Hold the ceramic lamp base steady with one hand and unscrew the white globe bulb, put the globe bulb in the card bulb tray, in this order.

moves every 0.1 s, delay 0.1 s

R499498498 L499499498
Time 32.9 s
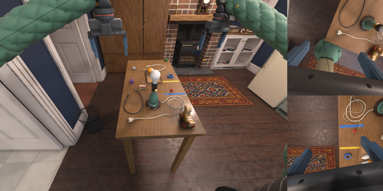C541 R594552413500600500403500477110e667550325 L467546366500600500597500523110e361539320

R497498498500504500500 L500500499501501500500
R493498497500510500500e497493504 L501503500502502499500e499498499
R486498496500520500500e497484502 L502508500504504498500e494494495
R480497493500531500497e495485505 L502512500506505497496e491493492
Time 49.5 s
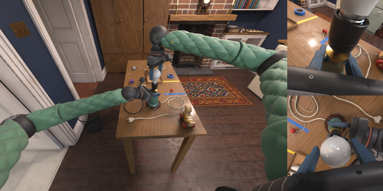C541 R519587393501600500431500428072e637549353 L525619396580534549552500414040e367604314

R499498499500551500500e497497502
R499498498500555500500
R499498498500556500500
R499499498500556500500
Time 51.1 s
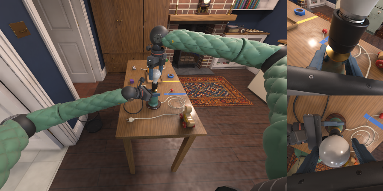C541 R519587393499600500577501564072e638545352 L525619396580534549552500414040e367604314

R499499499500556500500e497499502
R499499499500555500500
R500498498500554500482
R499498499500547500500e497498502
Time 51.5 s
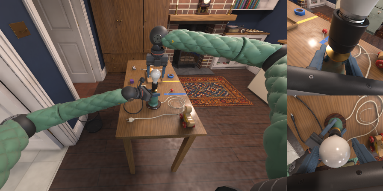C541 R519587393499600500599501486072e638543352 L525619396580534549552500414040e367604314

R499498499500536500500
R499498499500522499500
R499498498500509499500
R499497498500501500494
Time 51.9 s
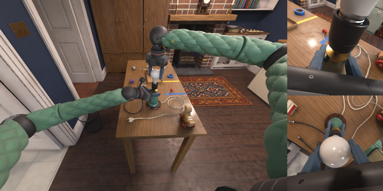C541 R518587393500600500582500443059e638542352 L525619396581534549552500414040e367604314

R500498498500496500500
R500497498500484500500
R499497499500471500500
R499497499500458499500e495503504
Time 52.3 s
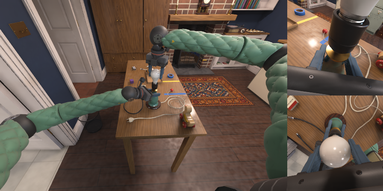C541 R519587393499600500590501457058e638542352 L525619396580534549552501414040e367604314

R499497499500449499500
R499497498500445500500
R500496498500445500500e496504503
R500496498500444500500e496504503
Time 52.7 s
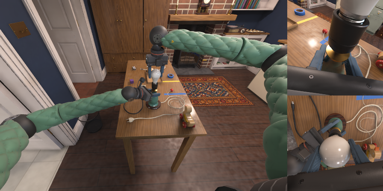C541 R518587393500600500595500531058e637544352 L525619396580534549552500414040e367604314

R500496498500444500500e496504503
R499496499500444500500e497505503
R499496499500445500500e497505503
R499496499500445500500e497506503
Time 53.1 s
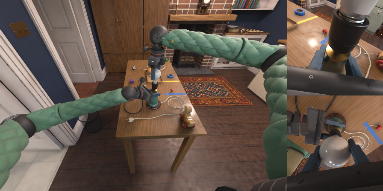C541 R519587393500600499541501591058e637545352 L525619396580534549552501414040e367604314

R499496498500444500500e497507503
R499495498500444500500e497506503
R499495499500445500500e497505503
R500495499500444500500e496505503
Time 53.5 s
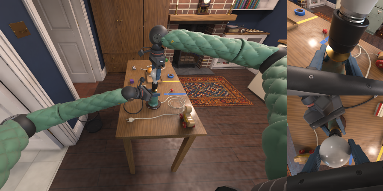C541 R519587393500600500460500592058e637546353 L525619396580534549552501414040e367604314

R500495498500444500500e496506503
R499495498500443500500e496505503
R499495499500444500500e496504503
R499496499500444500500e496504503
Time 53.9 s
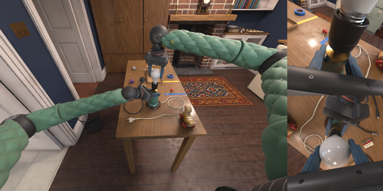C541 R519587393500600500405500532058e637547353 L525619396580534549552500414040e367604314

R499495499500443500500e496503503
R499495498500445499500
R499495498500446499500
R499496499500454500500
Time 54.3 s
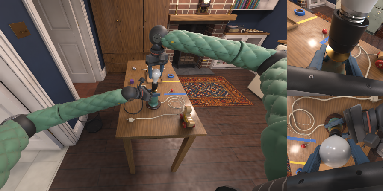C541 R519587393500600500413500451058e637549353 L525619396580534549552500414040e367604314

R500496499500464500500
R500496499500480500500
hold
hold
